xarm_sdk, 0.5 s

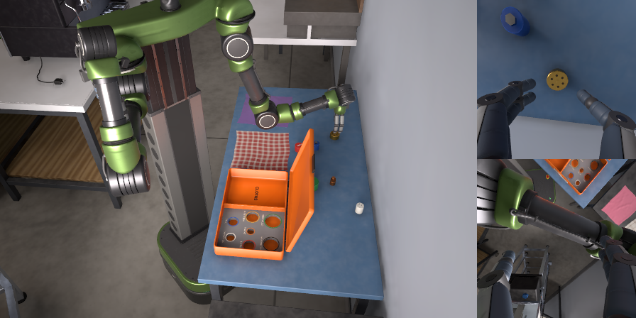R 235 -340 661, 0 0 -100, 100 0 0, 126, tips 0 -75 146, 12 74 147, -12 74 147. L 276 639 80, 0 -1 -100, -75 66 0, 63, tips 0 41 145, 12 -40 147, -12 -40 147. Base. Camera 1193 -591 1334, -58 41 -70, 61 79 -5
right.set_servo_cartesian([235.4, -339.6, 661.1, -179.8, 0.1, 90.0])
right.set_gripper_position(850)
right.move_thumb(0.0, -74.8, 145.6)
right.move_index(11.5, 73.6, 146.7)
right.move_middle(-11.5, 73.6, 146.7)
left.set_servo_cartesian([276.2, 639.0, 80.0, -179.9, -0.4, -131.3])
left.set_gripper_position(427)
left.move_thumb(0.0, 40.7, 145.4)
left.move_index(11.5, -39.8, 146.6)
left.move_middle(-11.5, -39.8, 146.6)
base.move(0.0, 0.0, 0.0)

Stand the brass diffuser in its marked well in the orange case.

right.set_servo_cartesian([235.1, -340.3, 660.9, -179.8, 0.1, 90.0])
left.set_servo_cartesian([275.7, 640.8, 63.1, -180.2, -0.2, -130.5])
left.set_gripper_position(441)
left.move_thumb(0.0, 41.8, 145.5)
left.move_index(11.5, -40.4, 146.7)
left.move_middle(-11.5, -40.4, 146.7)
